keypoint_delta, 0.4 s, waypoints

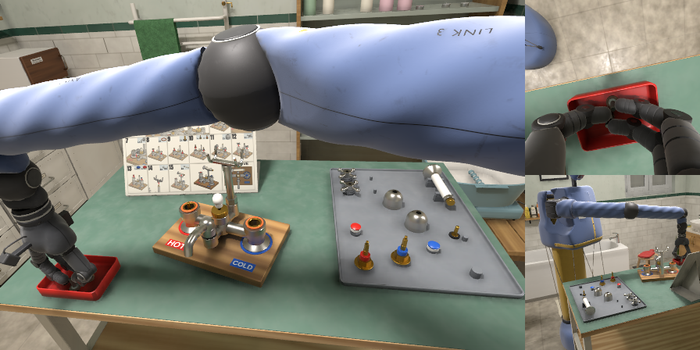R -442 523 438, 0 100 1, -92 -1 39, 0, tips 0 -14 159, 15 12 160, -15 4 154. Base. Camera 552, -3 54 84, 100 6 0

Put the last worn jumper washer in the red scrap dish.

R501502500522500490478499508t500490500i500510500m500521507 B500500500
